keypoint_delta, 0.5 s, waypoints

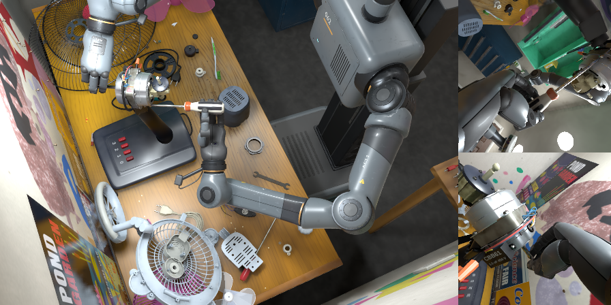R -282 985 576, -25 95 -20, -3 -22 -98, 1, tips 16 36 123, 24 54 124, 6 53 124, -14 43 56. L -21 1005 528, -7 -88 47, -5 -46 -88, 21, tips 16 -27 123, 25 -65 124, 6 -65 125, -14 -65 121. Base. Camera 1384, 3 93 38, 100 -4 0

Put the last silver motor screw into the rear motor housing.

R500499498501500495501502504t505530486i499489495m500484491r500500500 L499508514495498483493478459t509458479i498525491m500512495r498504499 B500500500
